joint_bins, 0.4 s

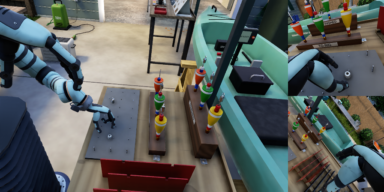R joints 146 91 -99 123 -108 96 -149, 408 -229 446, 0 0 -100, 100 0 0, 81, tips 13 -10 103, 18 89 104, 3 90 105. L joints 30 21 -42 113 27 -92 115, 476 26 39, 18 -47 -87, -94 -35 0, 24, tips 13 -14 105, 13 -65 105, 5 -37 62. Torso joints 240. Base. Camera 515 -477 616, 15 76 -63, 99 -14 7

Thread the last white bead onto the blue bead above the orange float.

128 128 128 128 128 128 128 255 128 128 128 128 128 128 128 128 128 134 126 120 114 122 138 132 54 128 125 128 128 131 128 128 128 128 128 128 128 128
